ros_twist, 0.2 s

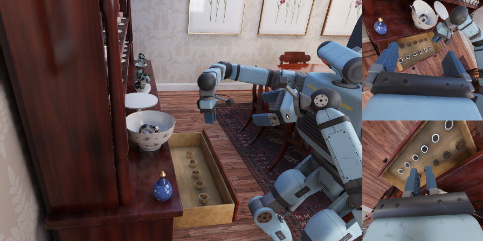R 588 -102 423, -17 6 -98, 53 85 -4, 16. L 516 192 610, 64 -66 -39, -56 -75 36, 94. Camera 896 871 931, -16 -88 -46, -99 16 4

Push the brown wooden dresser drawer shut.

right_twist: {linear: {x: -0.130, y: -0.026, z: -0.086}, angular: {x: -0.36, y: -0.15, z: 0.62}}
right_gripper: {position: 0.012}
left_twist: {linear: {x: 0.000, y: 0.000, z: 0.000}, angular: {x: 0.00, y: 0.00, z: 0.00}}
left_gripper: {position: 0.094}
